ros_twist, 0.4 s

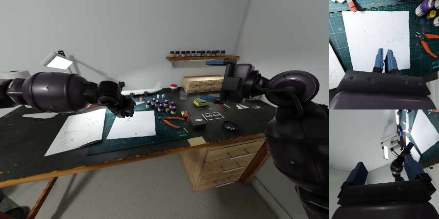R 731 115 280, 21 97 -12, -23 -7 -97, 94. L 651 433 92, 53 21 -82, 42 -91 4, 9. Camera 367 49 386, 72 46 -52, 54 -84 0

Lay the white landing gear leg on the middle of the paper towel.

right_twist: {linear: {x: 0.000, y: 0.000, z: 0.000}, angular: {x: 0.00, y: 0.00, z: 0.00}}
right_gripper: {position: 0.094}
left_twist: {linear: {x: -0.004, y: 0.008, z: -0.012}, angular: {x: 0.05, y: 0.01, z: -0.02}}
left_gripper: {position: 0.008}
